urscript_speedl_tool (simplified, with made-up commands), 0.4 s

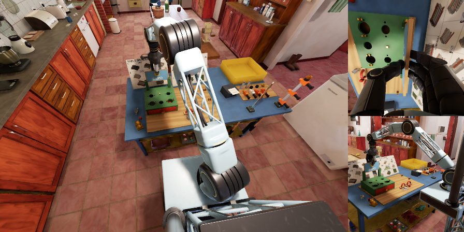R -142 593 860, -1 100 6, -21 -6 98, 2, tips 0 -13 176, 30 12 178, 0 11 178, -30 11 178. Base. Camera 860, 0 82 57, 100 0 0

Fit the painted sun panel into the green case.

speedl(in_tool([0.001, -0.004, 0.071, 0.00, 0.00, 0.00]), a=5)
rq_move(255)
set_thumb([0.000, 0.000, 0.000])
set_index([0.000, 0.000, 0.000])
set_middle([0.000, 0.000, 0.000])
set_ring([0.000, 0.000, 0.000])
set_base([0.000, 0.000, 0.000])
